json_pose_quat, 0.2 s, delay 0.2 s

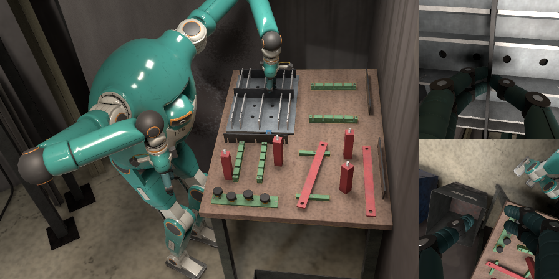R 310 -322 258, 0 0 -100, -68 73 0, 39, tips 0 -29 146, 12 27 147, -12 27 147. L 302 368 82, -10 5 -99, 33 -94 -8, 0, tips 0 8 145, 12 -7 146, -12 -7 147. Base. Camera 977 -945 1267, -44 57 -69, 86 50 -14
{"right": {"position": [0.310, -0.322, 0.258], "rotation": [0.000, -0.365, 0.931, -0.002], "gripper": 0.039, "thumb": [0.000, -0.029, 0.146], "index": [0.012, 0.027, 0.147], "middle": [-0.012, 0.027, 0.147]}, "left": {"position": [0.302, 0.368, 0.082], "rotation": [0.032, -0.984, -0.170, 0.046], "gripper": 0.000, "thumb": [0.000, 0.008, 0.145], "index": [0.012, -0.007, 0.146], "middle": [-0.012, -0.007, 0.147]}, "base": [0.000, 0.000, 0.000]}

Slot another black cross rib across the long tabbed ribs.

{"right": {"index": [0.012, 0.028, 0.147], "middle": [-0.012, 0.028, 0.147]}, "left": {"position": [0.301, 0.367, 0.073], "rotation": [0.031, -0.984, -0.170, 0.047], "thumb": [0.000, -0.022, 0.124], "index": [0.012, 0.017, 0.132], "middle": [-0.012, 0.019, 0.131]}}
